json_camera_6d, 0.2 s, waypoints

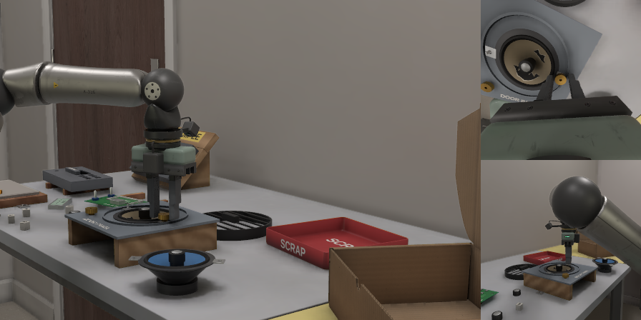R -139 95 1468, 0 99 16, 89 7 -44, 31. Camera 408, 0 -99 -16
{"arm": {"position": [-0.139, 0.095, 1.468], "rotation": [0.449, -0.140, 0.883, 0.893, 0.069, -0.444], "gripper": 0.031}}

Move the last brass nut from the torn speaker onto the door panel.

{"arm": {"position": [-0.139, 0.095, 1.468], "rotation": [0.691, -0.113, 0.714, 0.723, 0.109, -0.682], "gripper": 0.031}}
